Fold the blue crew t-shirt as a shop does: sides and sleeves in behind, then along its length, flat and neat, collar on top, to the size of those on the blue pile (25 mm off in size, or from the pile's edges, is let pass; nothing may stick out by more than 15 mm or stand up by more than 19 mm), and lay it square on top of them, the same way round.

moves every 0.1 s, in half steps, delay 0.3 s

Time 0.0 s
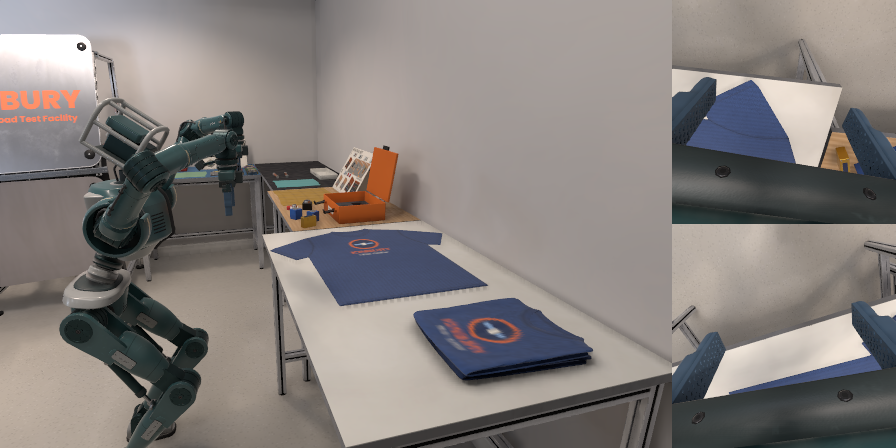C516 R415583576501600500483500599110e382542509 L402573656500600500484500599110e347533704

hold
R504488491499504498500 L503490498501500497500
R510470478499508494500 L510474497500500493500
R518454467498514489500 L515460494501502490500
R522444457497516488500 L518452492502502487500
R525436451496518486500e473486490 L522446490502500487500
R527430447498522485500e471482494 L523440489503500485500
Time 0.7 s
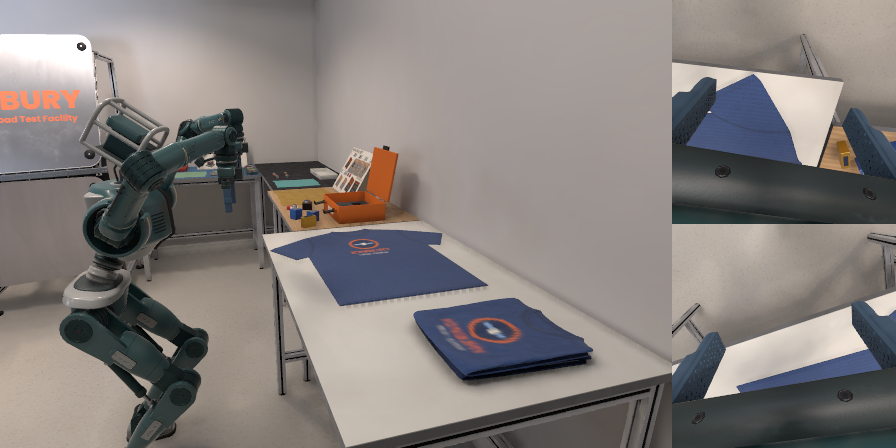C516 R416579572504600499487501599110e381542508 L404569656503600500484500599110e347532703

R528424444497524483500 L523434489503502482500
R530420441494524482500 L526432489503502482500e498480464
R529418439494524482500 L528430488502502483500e498478462
R530416436496524481500 L528428488502502483500e502482460
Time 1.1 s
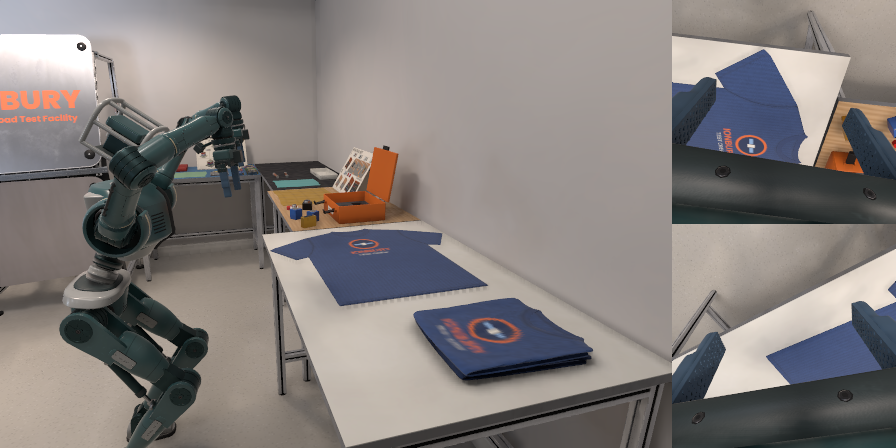C516 R422564562514599497503503600110e375539506 L409557653514599502485500599110e347529698

R530416436496524481500 L528428488503502482500e504484459
R531418438496524481500e482474524 L528430488503502482500e504486456
R530420441494524482500e480468533 L526432489503502482500
R529422442495524484500e483468538 L523434489502500483500
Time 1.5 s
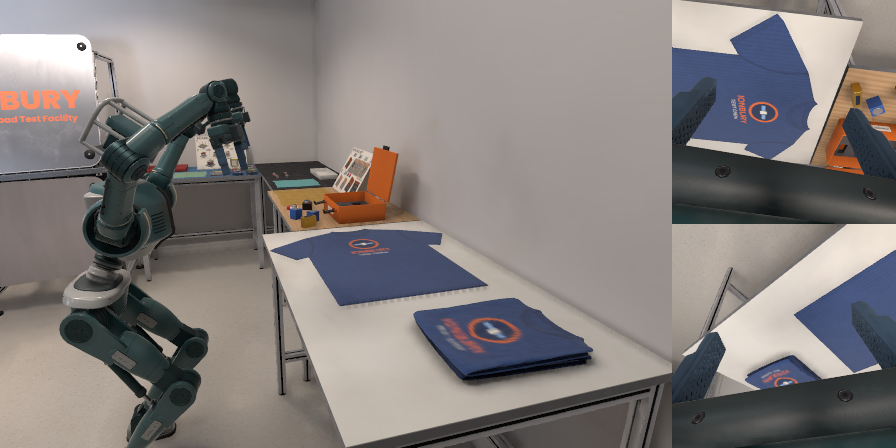C516 R428546548526596490522504598110e371535507 L415541651526596503486500599110e347525690

R526426445495522484500e491472540 L522438490502500483500
R525432448495520484500e498478540 L522444490503502485500
R523442456496516486500e504482542 L518450492502502487500
R520450463497514488500 L518456494503500489500
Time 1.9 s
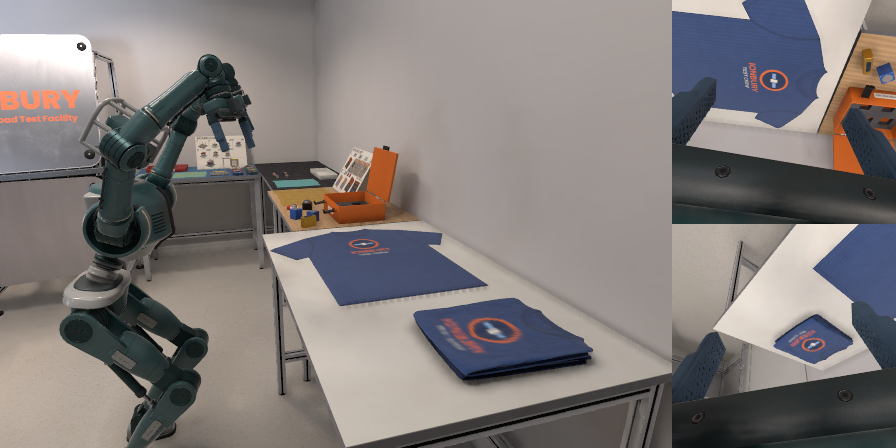C516 R434529535535592483539502592110e367529513 L420527648539592504487501599110e349522680

R514466476498510492500 L511472496502500492500
R506486490 L505488497
hold
hold
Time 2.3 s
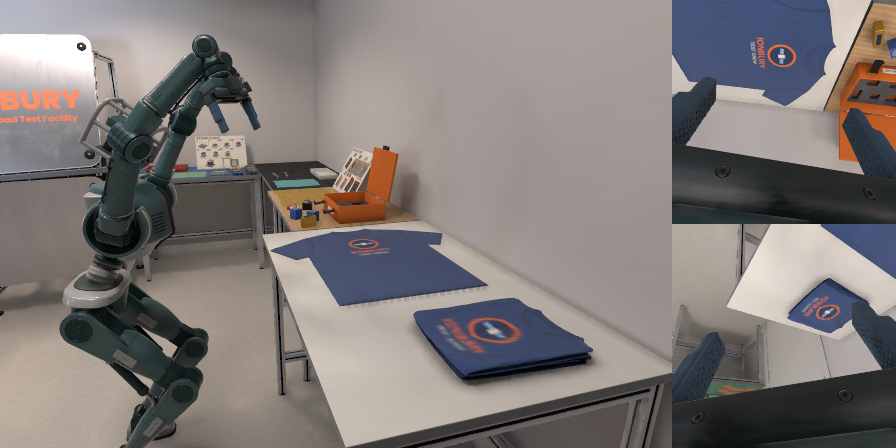C516 R438516526541588477550500587110e368525523 L424516647547588506488500599110e351521670

hold
B503499501
R500500500 B510495503
B521489505
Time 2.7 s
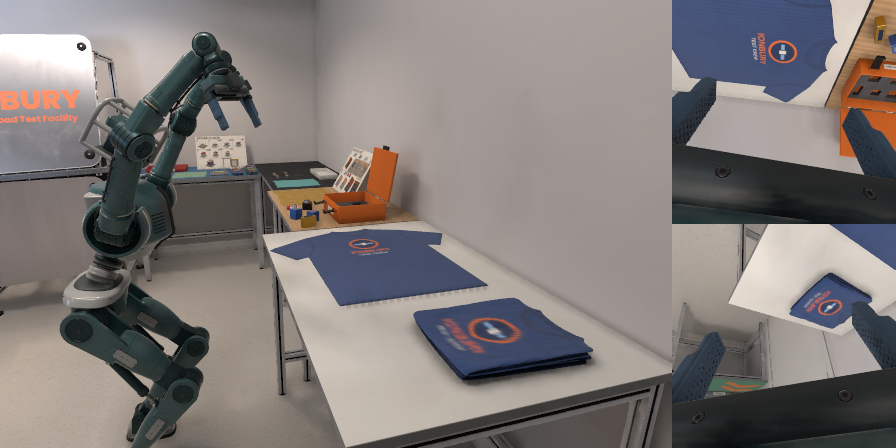C516 R439516525541588476551500586110e369524524 L424516646547588506488500599110e352521668

B531484507
B540480509
L503502501 B548477511
B553474513
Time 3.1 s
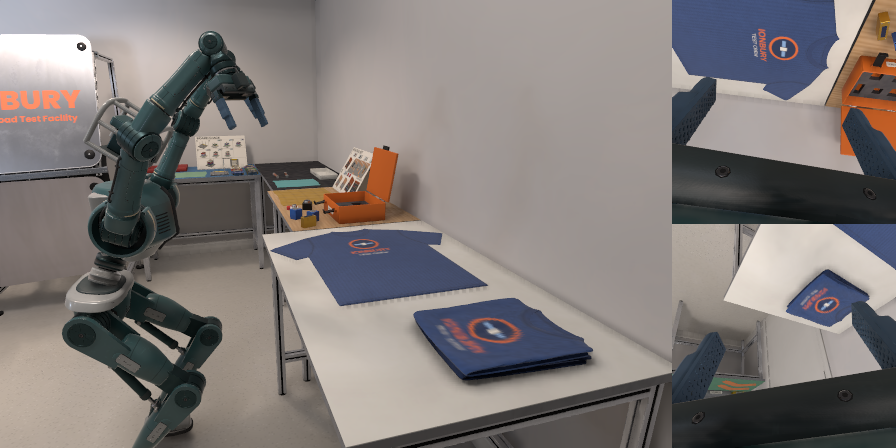C516 R448515524542588476550500587110e378524522 L432515645548588506487500599110e360521666

B557472514
B559471514
B559472514
B556473514
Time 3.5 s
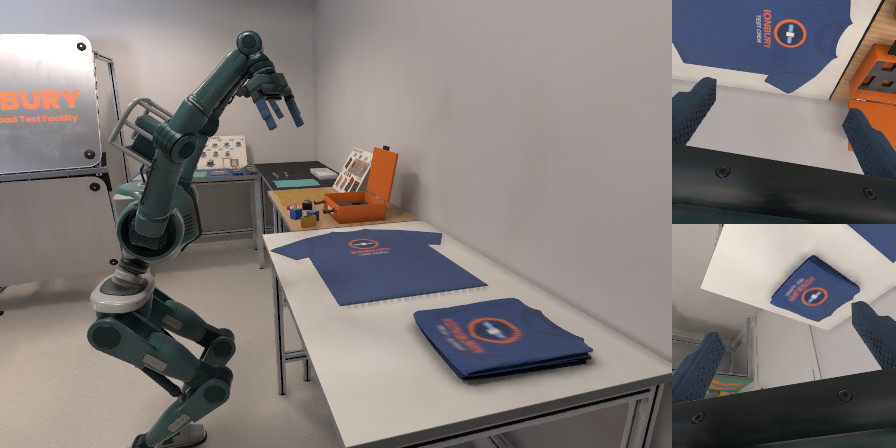C516 R471516523542588478547500588110e398524519 L451516643547588508484500599110e375521662

B552474513
B546477511
B539481509
B531485507
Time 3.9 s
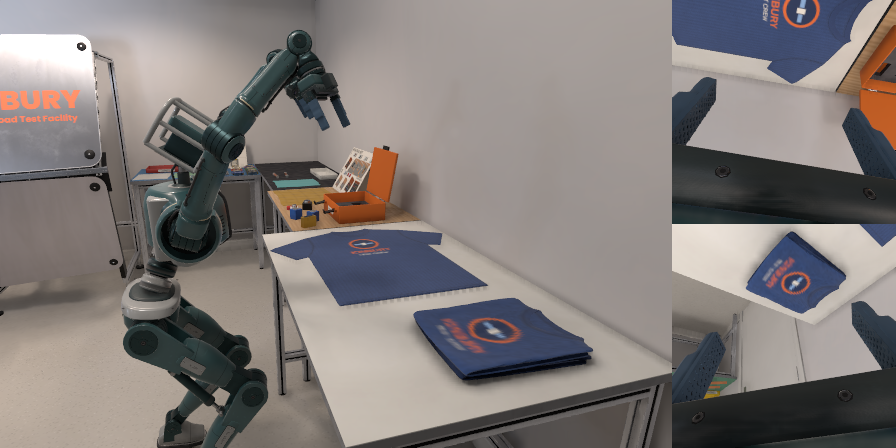C516 R502516522543588480543500590110e429524515 L477516641547588510480500598110e400521657

B521489505
R497498499 B510495503
hold
hold
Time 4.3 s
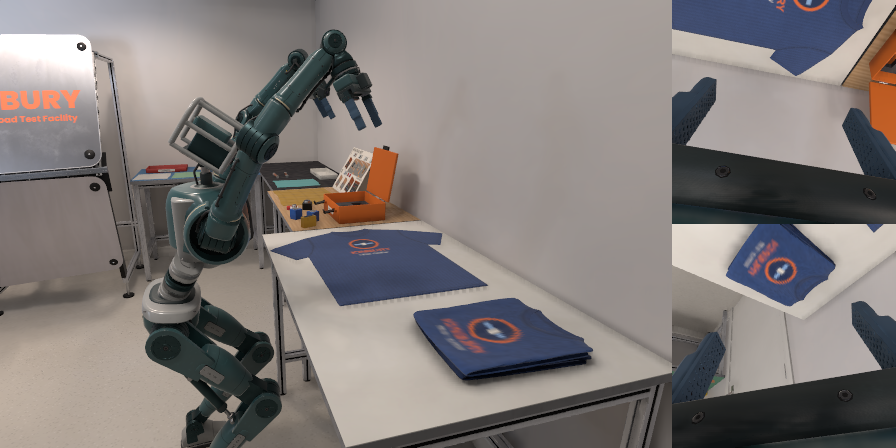C516 R521516522543588481541500591110e450524513 L493516640546588511477500597110e417521654

hold
hold
hold
hold
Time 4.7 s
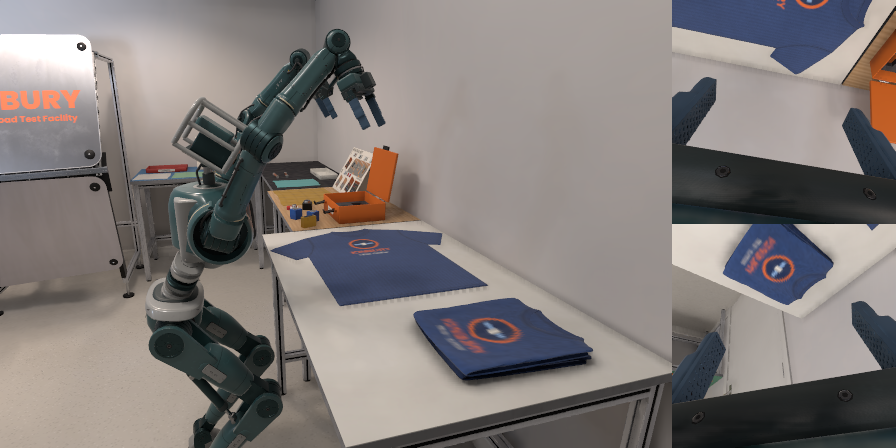C516 R522516522544588481540500592110e453524513 L493516641546588511477500597110e419521653

hold
R500502500
Re495492484 L500502500e493488516
Re492486475 Le487478526
Re493482467 Le486474531
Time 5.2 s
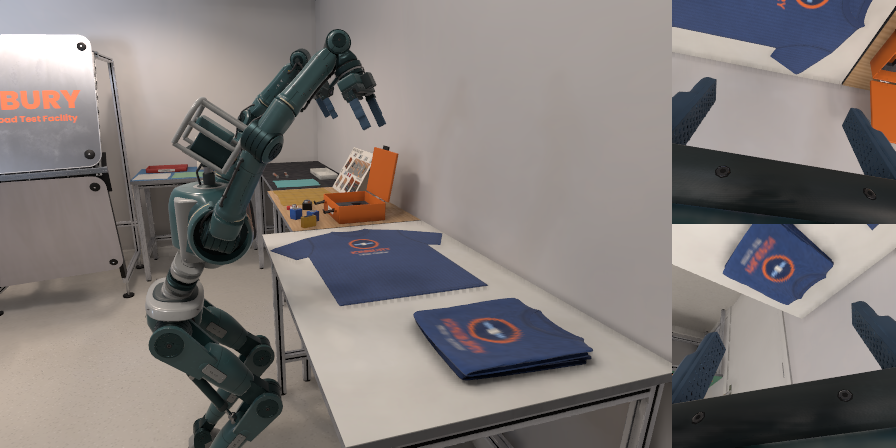C516 R522516522544588481540500592110e453524513 L494516641546588511477500597110e419521653

Re494480466 Le486472531
R500502500e493478465 Le487468533
Re494476462 Le487466533
Re495476464 L500502500e487464533
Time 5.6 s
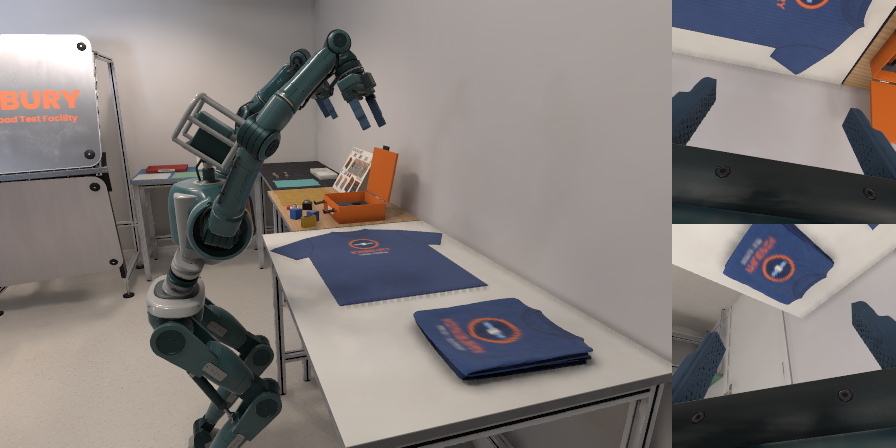C516 R522516522544588481540500591110e452521506 L494516640546588511477500597110e417516659

Re496476465 Le488464530
R500502500e498476469 Le490464527
Re497476471 Le491466524
R498500501e498476473 L502500499e494466522
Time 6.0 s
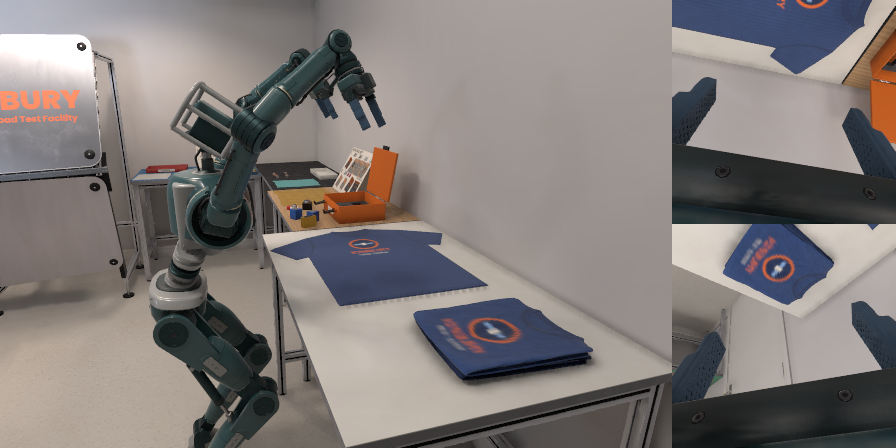C516 R522516522544588481540500591110e451517501 L494516640547588511477500597110e414510665

Re499476475 Le496466521
Re500478479 L500500500e495470519
Re500484484 Le496476514
Re500488488 L500498500e498482508
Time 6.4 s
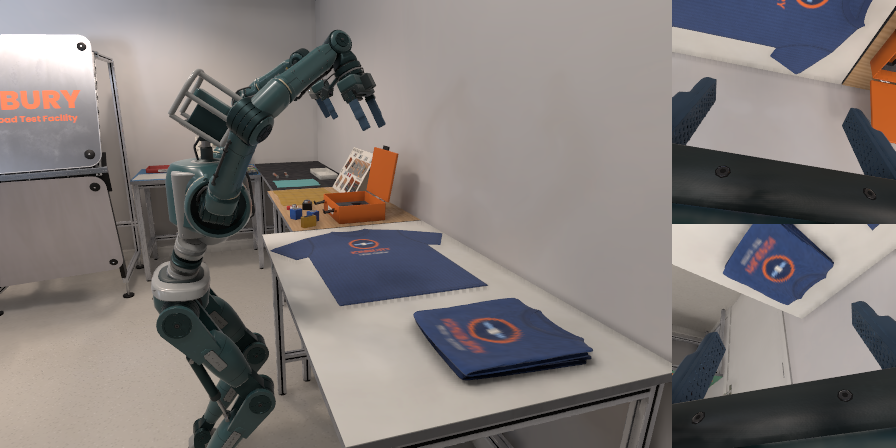C516 R522516522544588481540500591110e450511494 L494516640547588511477500597110e412503670

R500498500 Le499488505
L500498500
hold
hold
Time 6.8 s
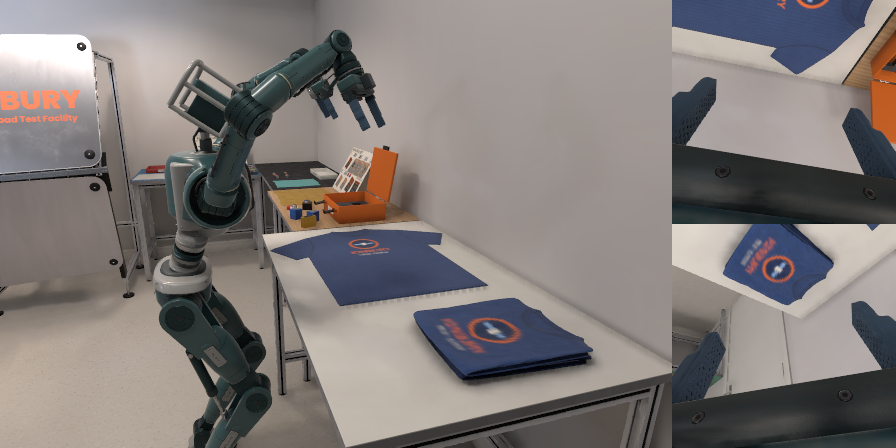C516 R522516522544588481540500591110e450508490 L494516640547588511477500597110e411497673

hold
R499510503504508500460e508506493 L500510504498496501460
R499520503511518498460e515516489 L498520508497494502460
R501524502512522497460e518522487 L498524513494492501460
R500524504511522498460e519522489 L498524513494490501460
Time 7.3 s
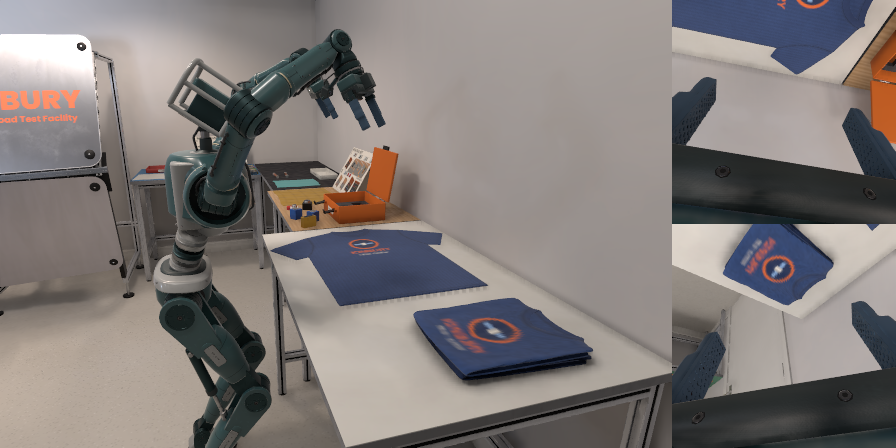C516 R522516522544588481541500591110e450507490 L494516640546588511476500597110e411497673

R500524504512524497460 L497524511495490503460
R500526504513526499465 L497526511495490503464e505512520
R500526504513526499500 L497526511492490502500e510518524
R501526506513524499500 L498526513492490502500e506516522
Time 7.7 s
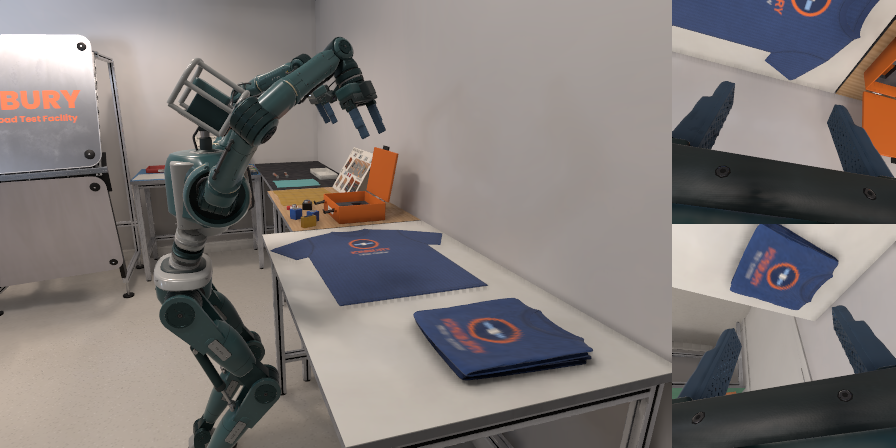C516 R523522523542589482557490581071e454512487 L493522643544589511469504595073e410498677

R501528506513526499500 L496528514495490503500
R500528504512528497500 L497528511495490503500
R500530504512528497500 L498530513495488503500
R500530504513528499500e513520490 L496530514495488503500
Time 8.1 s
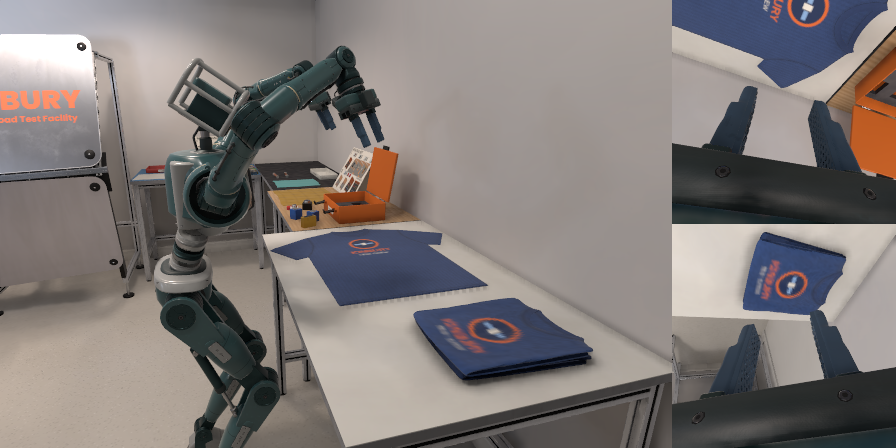C516 R523528524539590483572482567045e455514486 L493528646542590510462508592046e411501682

R501530506513528499500e516522491 L496530514495488503500
R501530506513530499500 L496530514492488502500
R500530507513530499500 L496532514492488502500
R499532505515530498500 L497532515495488503500
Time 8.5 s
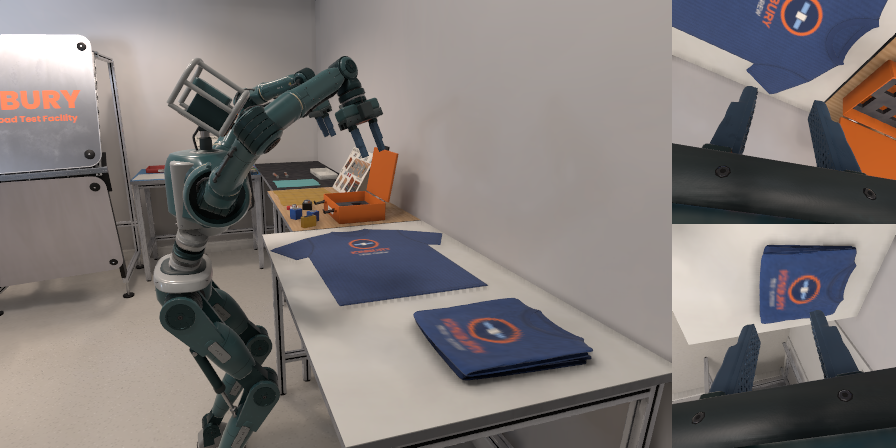C516 R523534525537592484584475548045e457517484 L492534649539592510454510588046e411503685

R500532504513532499500 L497532515495488503500
R500532504513532499500 L496532514495488503500
R501534509512532497500 L497534515493486504500
R500534507513534499500 L497534515493486504500e496506509
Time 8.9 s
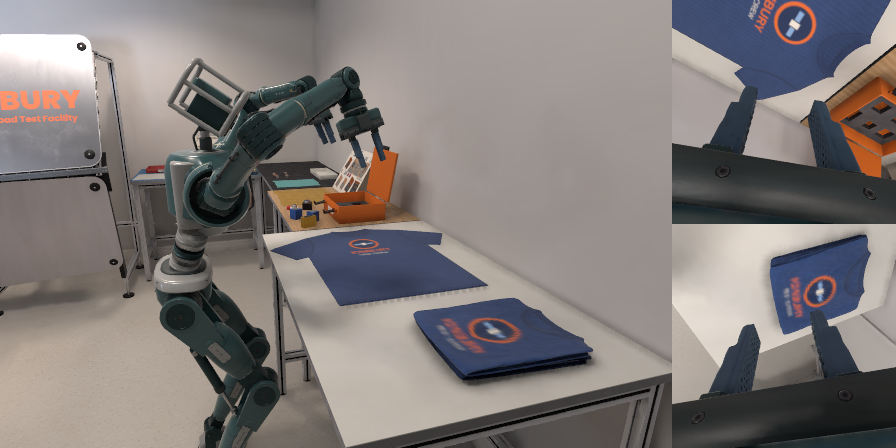C516 R523540526535593485591470528045e458519483 L491540652537593509446513583046e410504687

R501534506513534499500 L496534514495488503500
R501534506513534499500 L495532515495486503500
R500534507513534499500 L496534516495486503500
R500534507512534500500e510518494 L497536515495486503500
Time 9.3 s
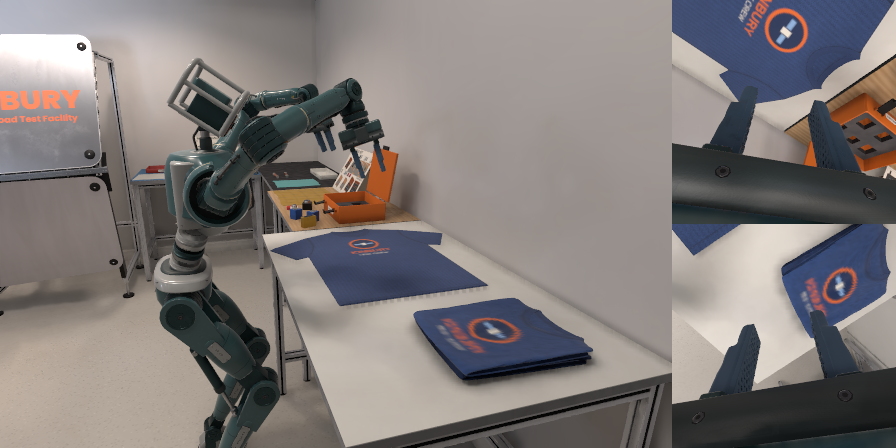C516 R523549528531594486595468497045e459522482 L491549655533594508437516576046e410507691

R500534504512534500500 L497536515493486504500e503518517
R501536506512536500500 L497536515493486504500e507526524
R501534506512536500500 L496534516495486503500e505524520
R500534507512536500500 L496534516495486503500
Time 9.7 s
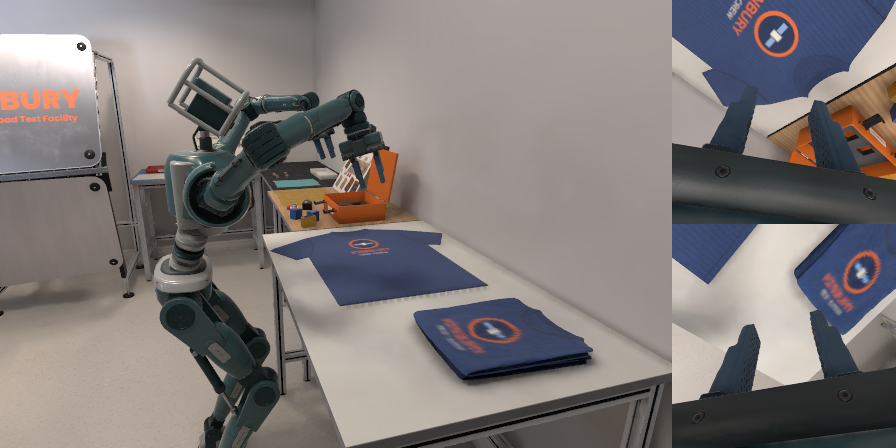C516 R523555529529595487591469474045e460524481 L490555658531595508430517569046e409508693

R500536507512536500500 L496536516495486503500
R501536506512536500500 L497536515495486503500
R501536506511536498500 L497536515496486505500
R500536507511536498500 L496536516496484505500
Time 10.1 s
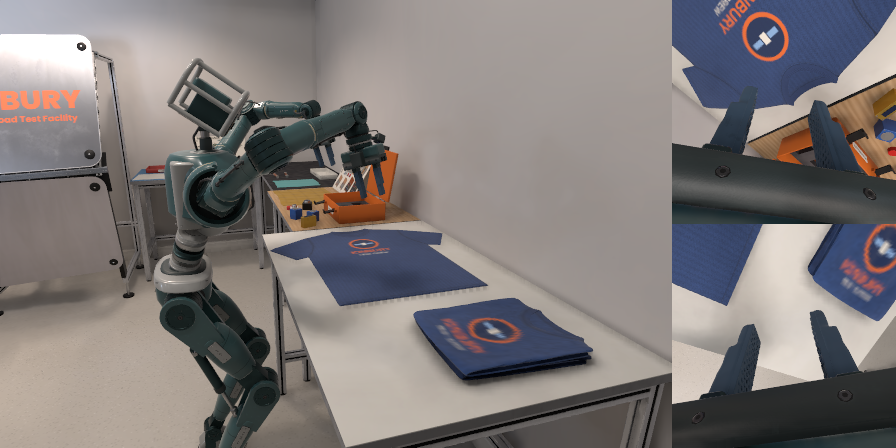C516 R524563530525596488580472447045e462526481 L489563662527596506423518561046e410513697

R500536507510536501500 L496536516495484503500
R501534506510536501500e511516498 L496536516495486503500
R501534506510538501500e511518498 L496536516496486505500
R501536506510538501500 L497536515496486505500e506524515
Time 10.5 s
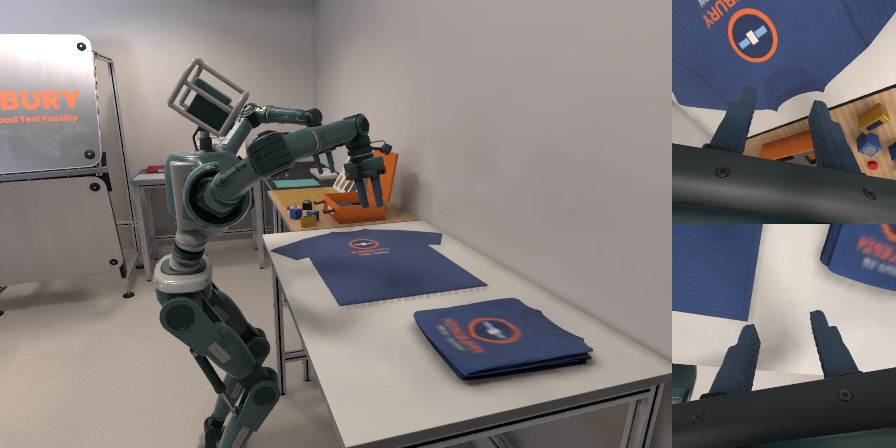C516 R524571532523597490562477425045e463529480 L488571665524597506416518550046e411516699

R501536506510536501500 L497536515496486505500e506528518
R500536507508536502500 L497536518495484503500
R499534505507536500500 L496536516497484502500e502524515
R501534506507536500500e512522497 L497536515498486504500e506530518
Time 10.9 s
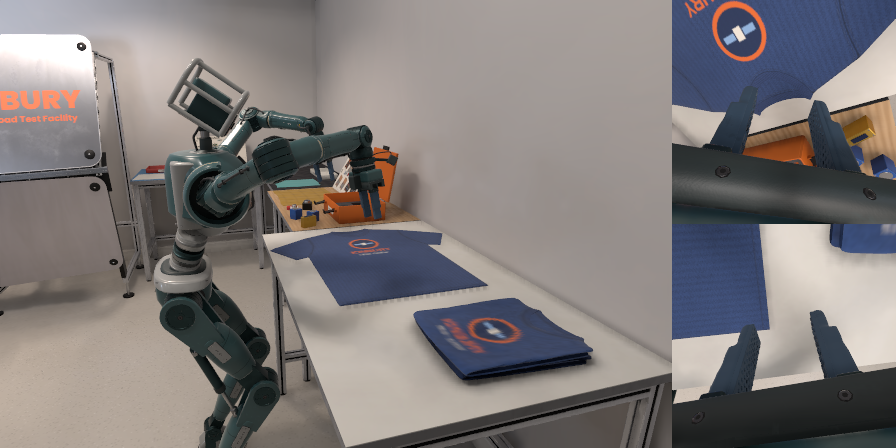C516 R524579533519598491539484409045e465532480 L488579668520598505410517541046e411520702

R501534506508536502500e512526497 L497534515496486505500
R501536506508538502500 L497534515496486505500
R501534506507536500500 L495534515498486504500
R500534507505536501500 L496534516498486504500
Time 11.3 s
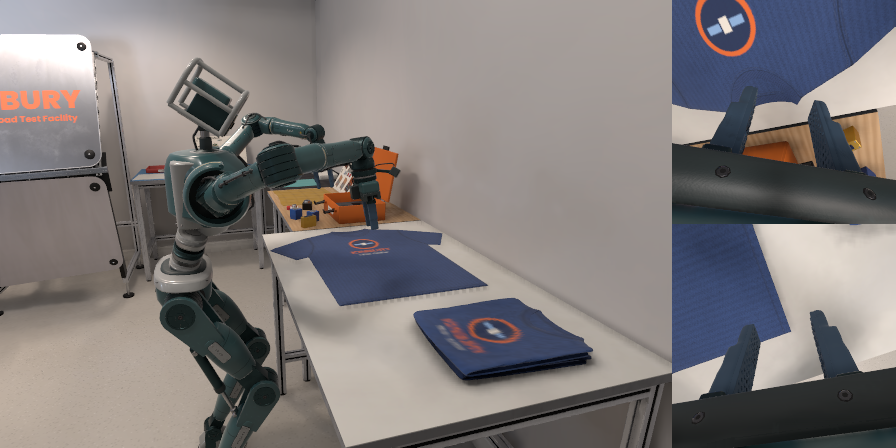C516 R524586535516598493513490401045e467534480 L487586672517598504406515530046e412526706

R500534507506536503500 L497534515498486504500e502522511
R501534506506534503500 L497534515498486504500e504532514
R501532506505534501500 L497534515498486504500e503528512
R500532504505534501500 L496534514498486504500e501516506
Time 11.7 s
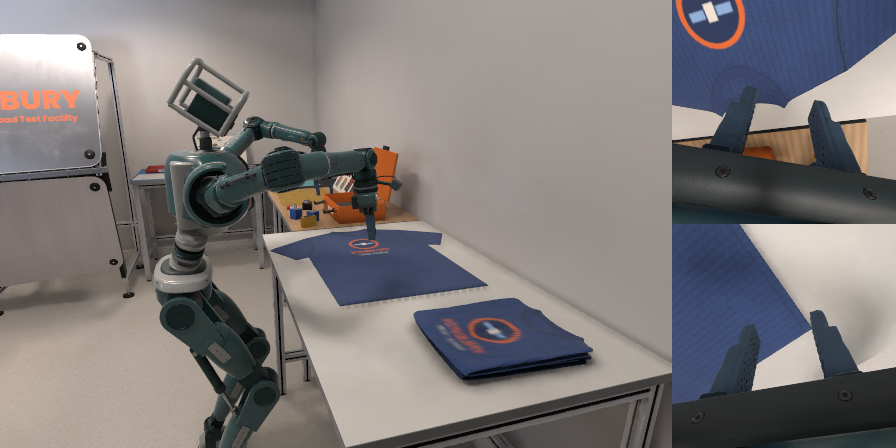C516 R524594536513599494485496401045e469537481 L486594675514599503403513519046e412529707

R500532504505534501500e509522499 L496532514498486504500e500510504
R500532504504534502500 L496532514498486504500e500510504
R501532506504534502500 L497532515498486504500
R500530507504532502500 L497532515498486504500e501524509
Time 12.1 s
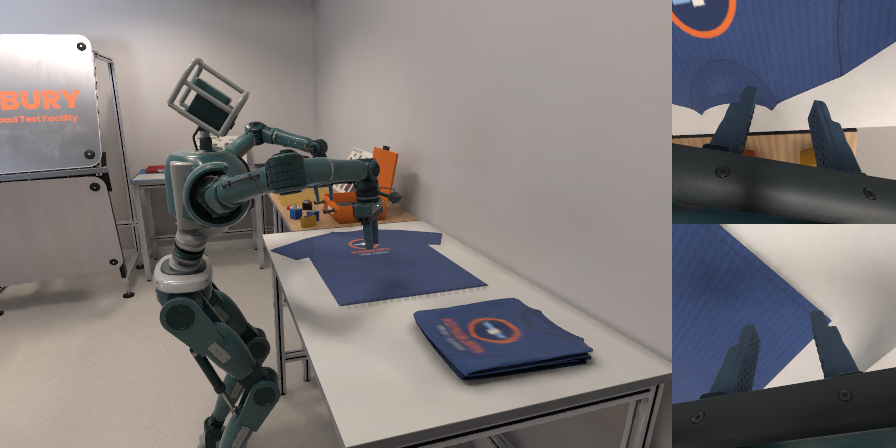C516 R525601537510599495460500408045e471539482 L486601678510599503401510508046e413535710

R500530504504532502500 L496530514498488504500e500532512
R500530504504532502500 L496530514499488503500e500522507
R501528506504530502500 L496528514499488503500
R501528506504530502500 L495528512499488503500
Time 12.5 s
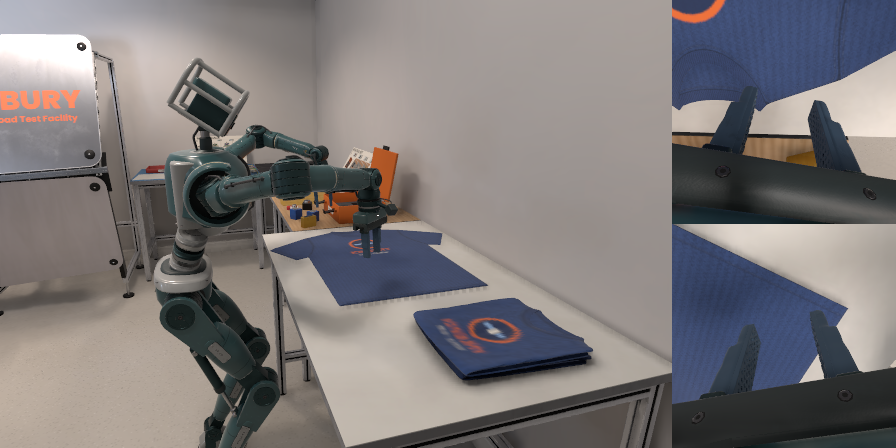C516 R525609539507600496436501423045e474543483 L485609682507600501400507497046e414540711

R501528506504530502500 L497528511498488504500
R500528504502528503500 L498528513498488504500
R500526504502528503500 L498528513499488503500
R500526504502528503500 L495526512499490503500
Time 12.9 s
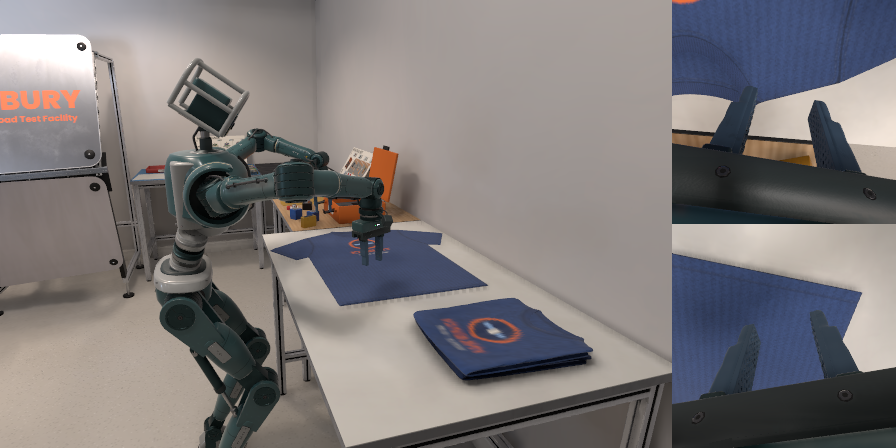C516 R525615540504600498420502440045e475545484 L484615685504600501401504487046e414543712

R500526504502526503500 L495526512499490503500
R500524504501524502500 L497524511499490503500
R500522504501524502500 L499524510499490503500e500518504
R500520504501524502500e504520500 L499520510499490503500e503524505
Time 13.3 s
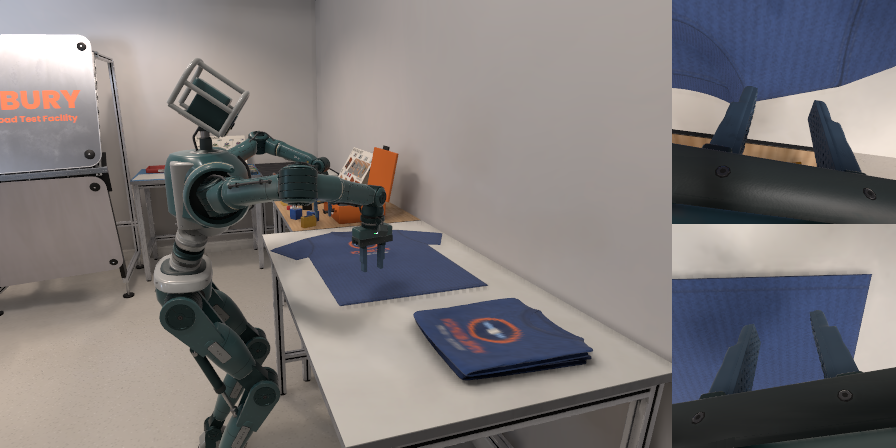C516 R525620541502600499410501456045e477546486 L483620687502600500402502480046e415545712

R499512503501514502500 L499514505
R500506500
L500500500
hold
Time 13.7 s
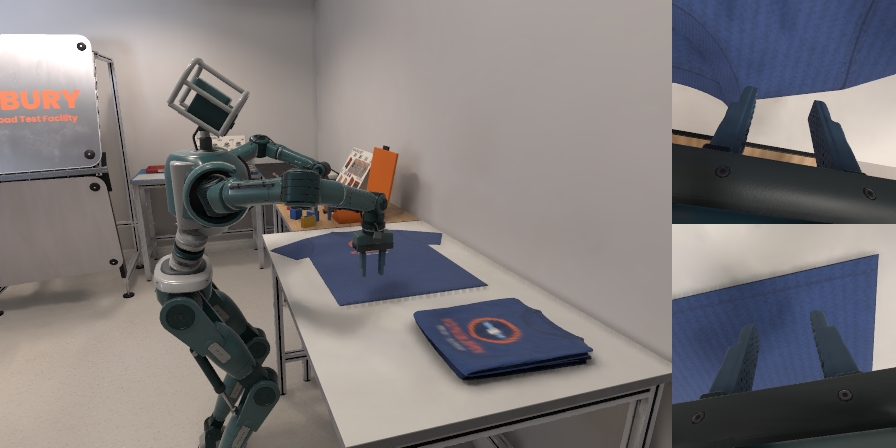C516 R525625542500600499404500472045e478549487 L483625689500600500404500473046e415548713

R500502500 L500502500
R499518498 L497518499
R500536496 L496536500
R500542496 L496542500
R500538496 L497538499
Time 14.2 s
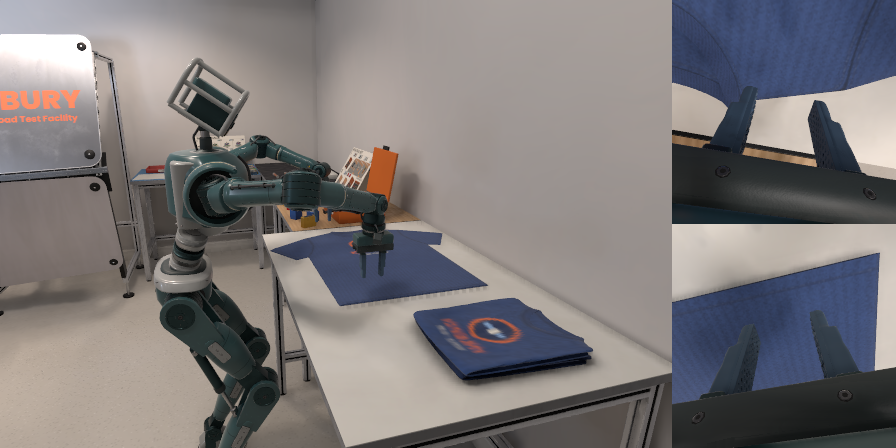C516 R525626542500600500404500472045e479550487 L483626689500600500404500473046e415549713

R500534496 L496534498
R501530497 L497530499
R499526498 L497526499
R499522498 L500522500
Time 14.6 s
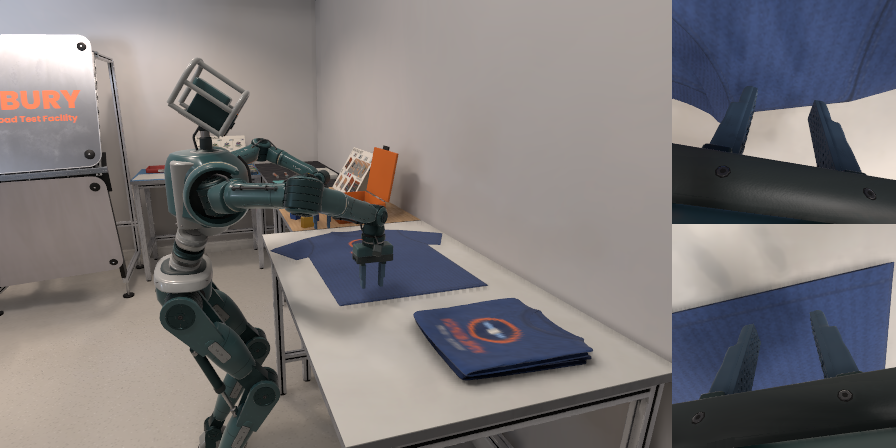C516 R525634541500600499404500472045e479553487 L482634689500600500404500473046e416552713

R500518500 L500518500
R500516500 L500516500
R500512500 L500512500
R500510500 L500510500
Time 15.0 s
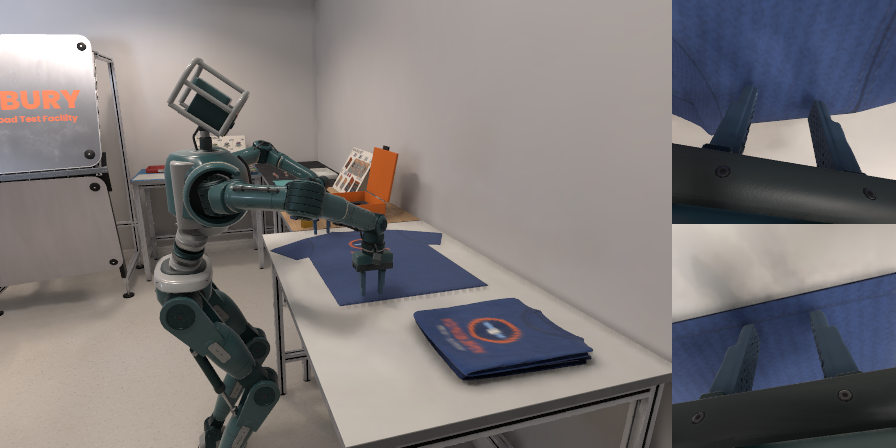C516 R525640540500600499404500472045e480555488 L482640689500600500404500473046e417555713

R500508500 L500508500
R500506500 L500506500
hold
hold
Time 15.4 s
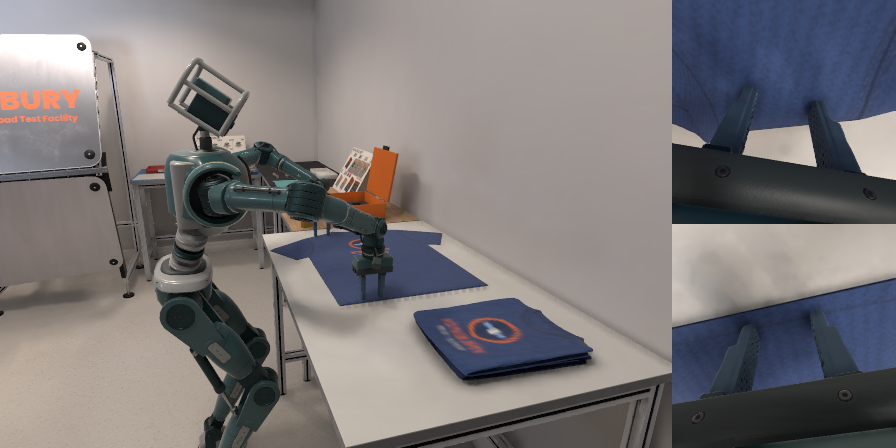C516 R525642540500600499404500472045e481556488 L482642689500600500404500473046e418556713

R500502500500502500497 L500502500500500500497
R500504500 L500504500
L500504500500500500497
R500504500500500500497
L500504500501500502497
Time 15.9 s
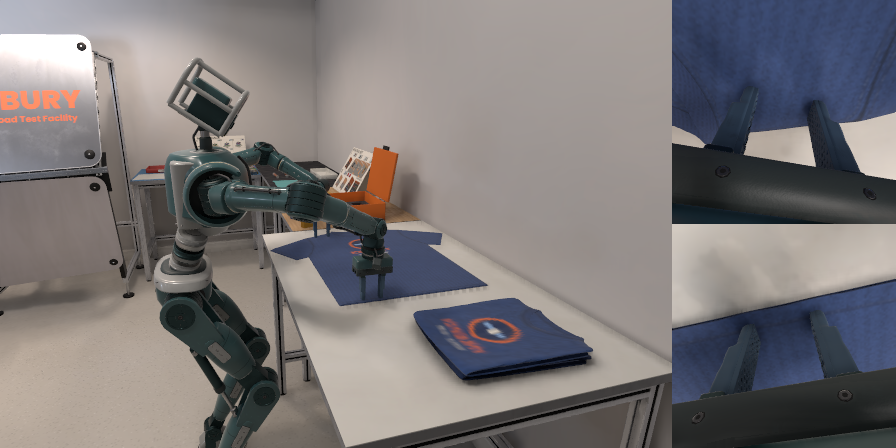C516 R525643540500600500404500473042e481557488 L482643689500600500404500473043e418556713

R500504500501500502497
L498504501500500500497
R499504498500500500497
L500502500500500500497
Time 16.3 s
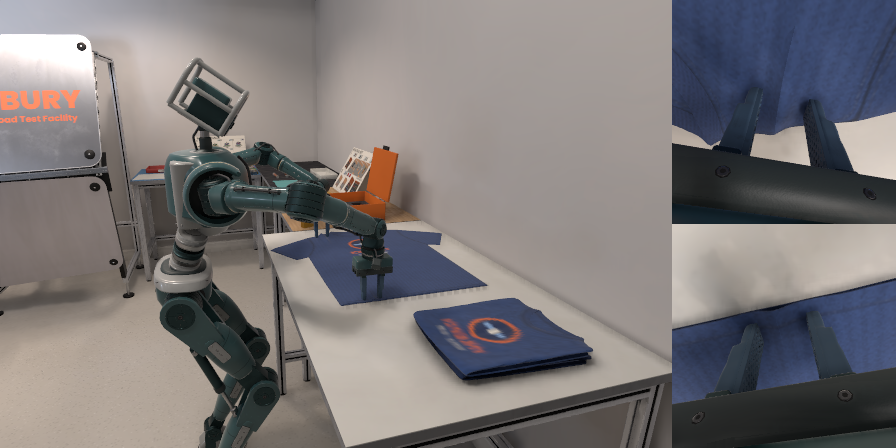C516 R525643541500600500404500473036e481557488 L482643689500600500404500473037e418556713

R499504498498500501497
L500504500500500500497
R499504498501500502497
L498502501501500502497
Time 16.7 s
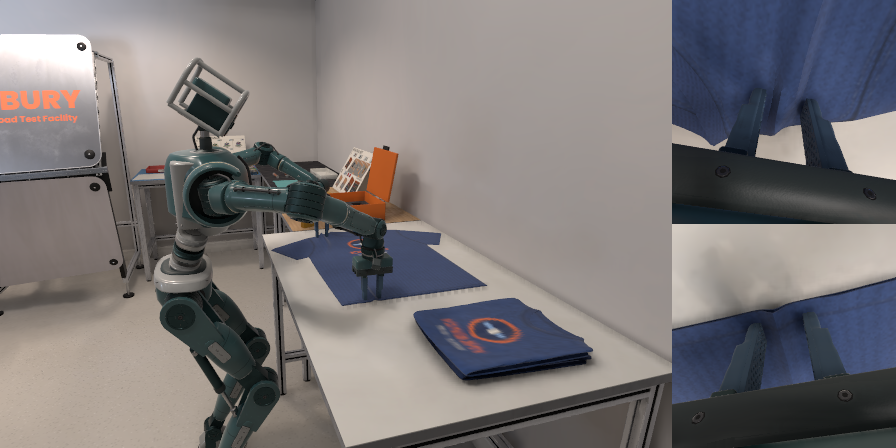C516 R525643541501600500404501473031e481557488 L482643689501600500404501473032e418556713

R500504500500500500497
L500504500500500500497
R499504498498500501497
L500502500498500501497
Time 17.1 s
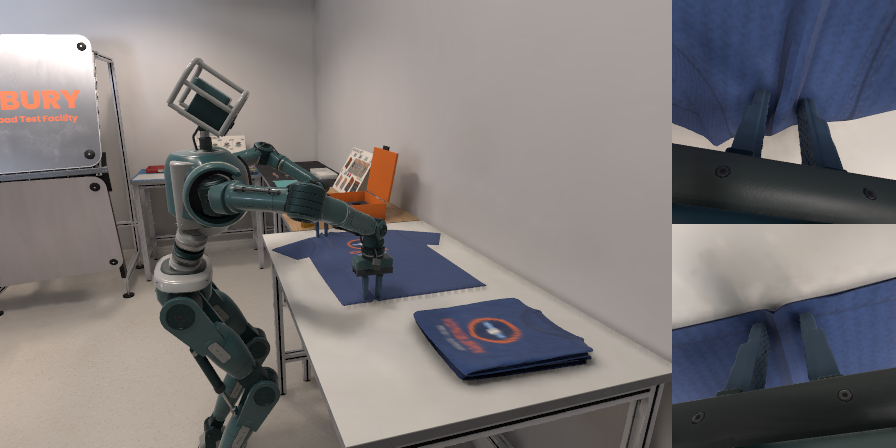C516 R525643541500600500404500472028e481557488 L482643689500600500404500473026e418556713

R499504498500500500497
L500504500500500500497
R499504498500500500497
L498502501500500500497
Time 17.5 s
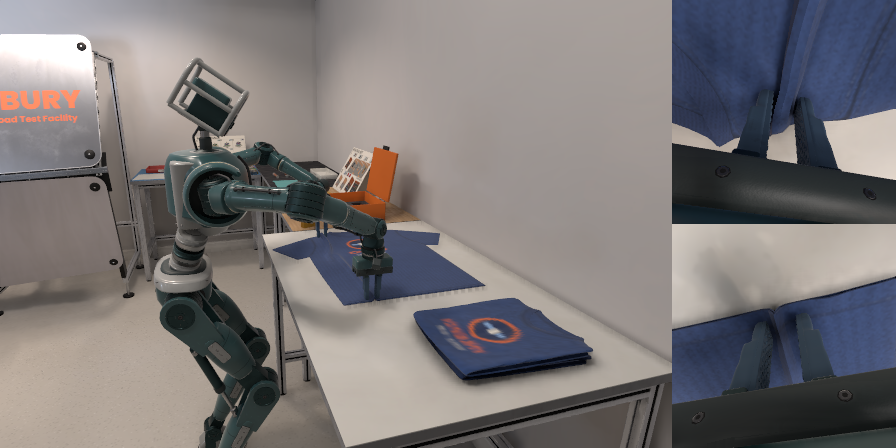C516 R525643541500600500404500472022e481557488 L482643689500600500404500473021e418556713

R500504500499500503497
L500504500501500502497
R499504498500500500497
R499504498500500500500 L500502500500500500497
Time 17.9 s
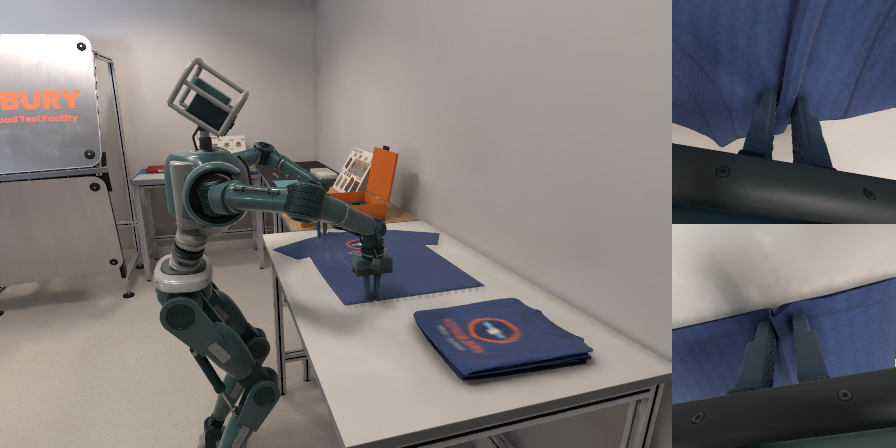C516 R525643541501600500404501472017e481557488 L482643689501600500404501473015e418556713

R499504498500500500497
L500504500500500500497
R500504500498500501497
hold
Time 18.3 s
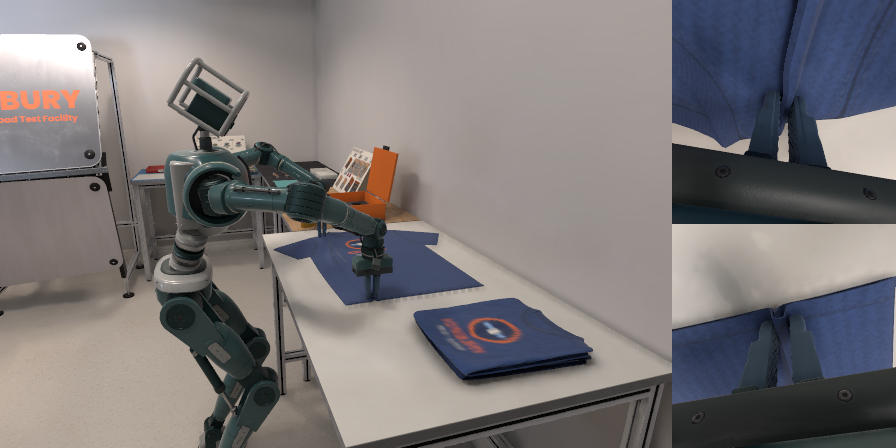C516 R525643541500600500404500472012e481557488 L482643689500600500404500473010e418556713

R499504498
hold
hold
hold
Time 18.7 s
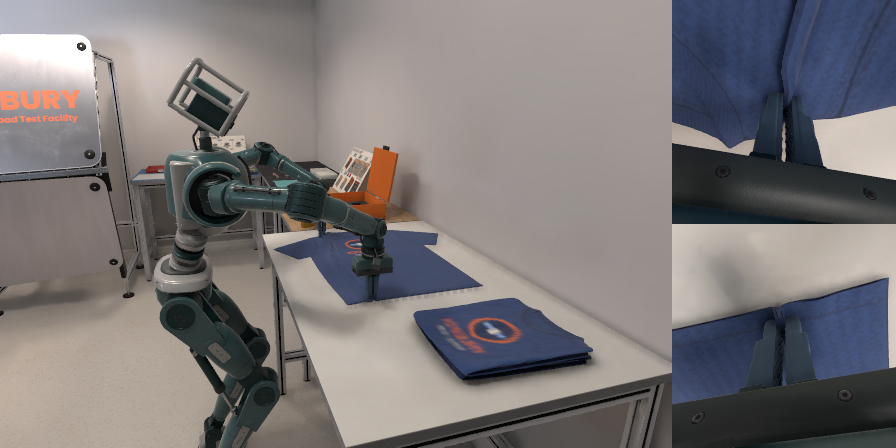C516 R525643541500600500404500472005e481557489 L482643689501600500404501473005e418556713

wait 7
R499502498 L499500503
R499498498 L499498503
R501492497 L501492502
R502486499 L500486500
R502484499 L500484500e497484499
R500484500e496486498 L501482502e497484499
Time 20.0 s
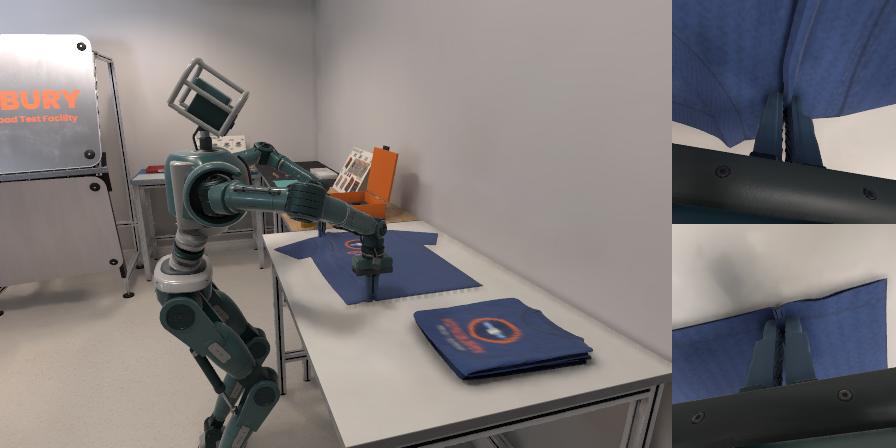C516 R525642540500600499404500472005e481557488 L482643689500600500404500473005e418556713

R502482499 L503480501
R503478501 L503480501
R504478500 L505478501
R505476501 L506474503
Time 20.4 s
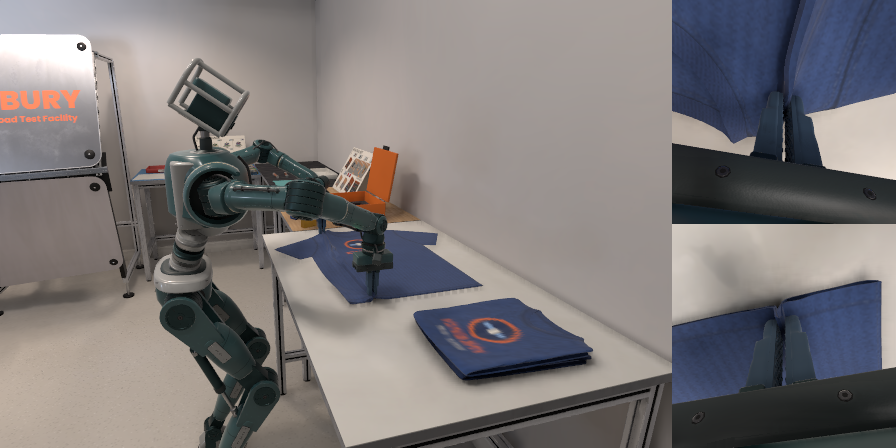C516 R525639540500600500404500472005e480555488 L482639689500600500404500473005e417554713

R507472500 L506472503
R508470502 L508470502
R510468501 L509468504
R513466502 L511466503
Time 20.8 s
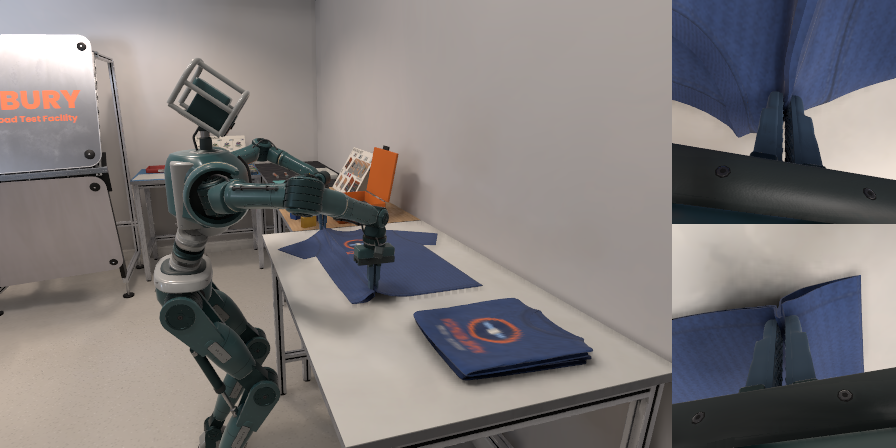C516 R526634541500600500404500472005e480553488 L483634690500600500404500473005e417552713

R513464502 L511464503
R514462504 L514462504
R514460504 L513458506
R514460504 L512460505
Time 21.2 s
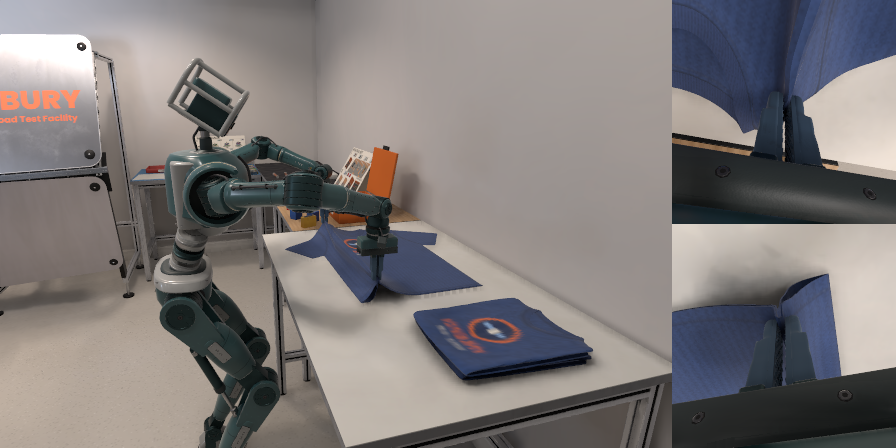C516 R529626541500600500404500472005e479551488 L485626690500600500404500473005e417550713

R508474502 L508476502
L503492501
hold
hold
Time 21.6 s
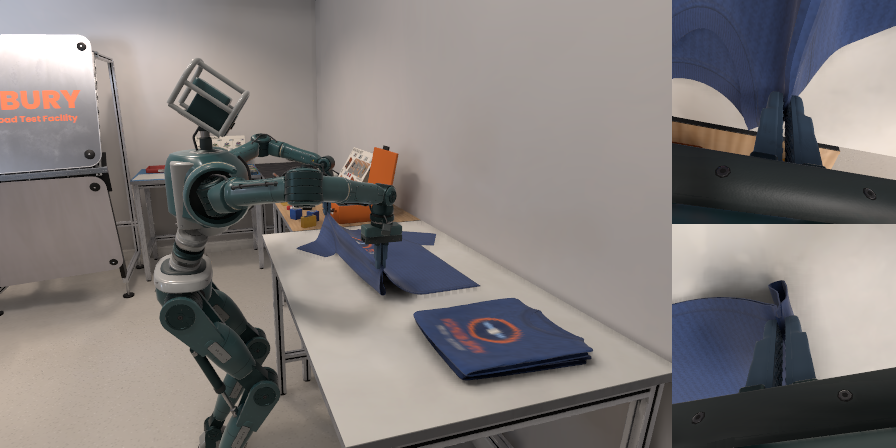C516 R531618542500600500404500472005e480548489 L488618691500600500404500473005e417547712

hold
hold
hold
hold
